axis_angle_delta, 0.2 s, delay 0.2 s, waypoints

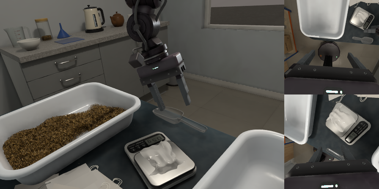R 547 -276 140, -6 36 -93, 37 -86 -36, 63. L 443 -24 357, 0 0 -100, 0 -100 0, 110. Camera 912 11 401, -60 -67 -44, -71 70 -9

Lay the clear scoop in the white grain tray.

right position: -1.1 0.0 -0.6; rotation: -0.45 -0.05 0.89 9.4
left position: 0.0 0.0 0.0; rotation: -0.69 -0.72 0.08 0.1
